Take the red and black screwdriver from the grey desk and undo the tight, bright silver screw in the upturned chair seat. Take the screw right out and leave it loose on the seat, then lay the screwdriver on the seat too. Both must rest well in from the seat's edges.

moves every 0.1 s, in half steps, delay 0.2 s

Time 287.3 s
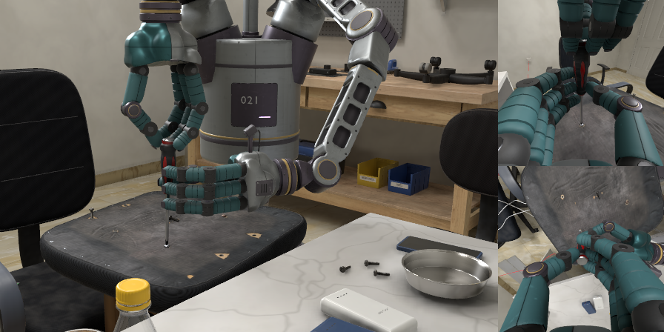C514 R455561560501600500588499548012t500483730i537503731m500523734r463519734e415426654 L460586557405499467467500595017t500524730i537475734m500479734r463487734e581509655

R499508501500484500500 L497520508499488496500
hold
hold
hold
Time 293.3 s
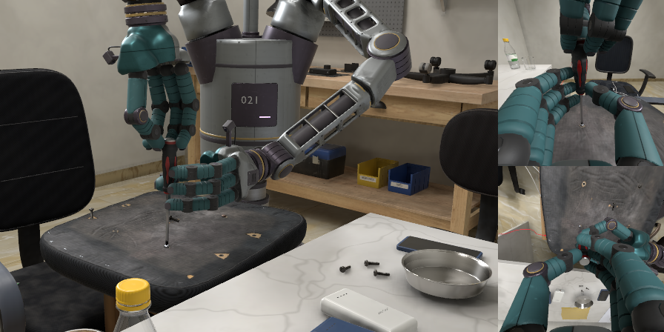C514 R453562557508600499552497585013t500488726i537503731m500528735r463520733e407434654 L459587558430498429429500570016t500522729i537474735m500478735r463487734e596522667

R498524515505518512500 L503516497504520496500
R496520514505518512500 L503514497503522497500
R498516513505518512500r500484495 L501512499502520496500
R498516510505510509500 L501512499502512496500
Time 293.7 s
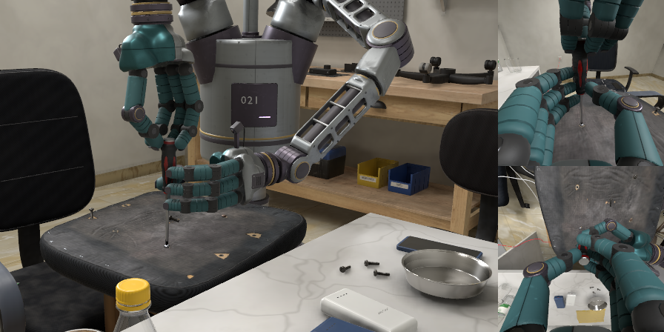C514 R453561558504600498566499575013t500486727i537503731m500527735r463519733e409430655 L459587558419499441441500581016t500523729i537474735m500478734r463487734e594514662

Rr500485496
hold
R497518508504498504500
R497518508 Lt500482493i500511496m500511496r500510495
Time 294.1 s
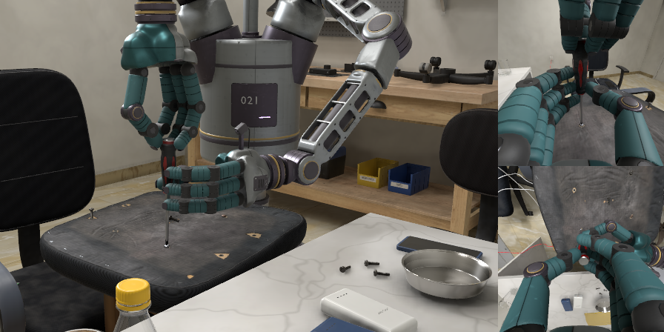C514 R453561559502600498570500571013t500486728i537503731m500527735r463519733e411429654 L459587558416499446446500584016t500523730i537474734m500478734r463487734e592511660

L501508501t500494498i500504499m500504499r500504499
L501506501t500501500i500499500m500499500r500499500
L501502501t500501500i500499500m500499500r500499500
L501498501t500502500i500498500m500498500r500498500
